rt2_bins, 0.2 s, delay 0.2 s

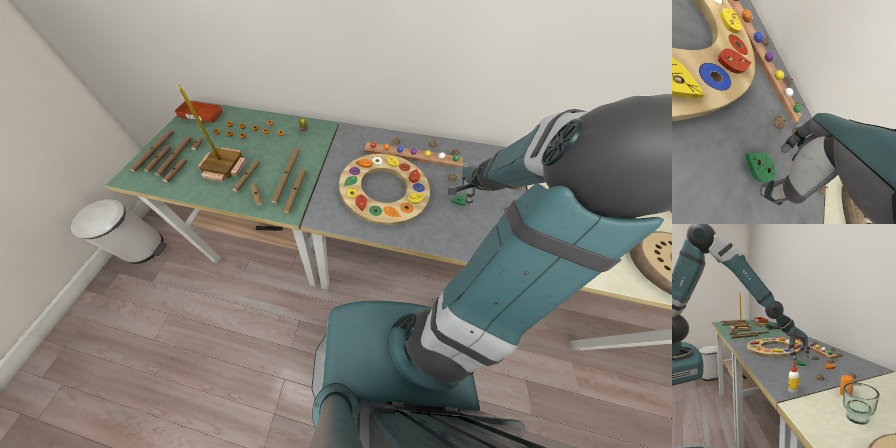R 523 -209 40, -1 -28 -96, 100 -7 1, 33, tips 15 13 125, 15 80 126, 6 44 74. Base. Camera 8 178 628, 53 4 -85, 7 -100 0

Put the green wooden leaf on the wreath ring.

0 128 128 121 127 128 127 187 128 132 128 128 124 128 128 128 128 128 128 128
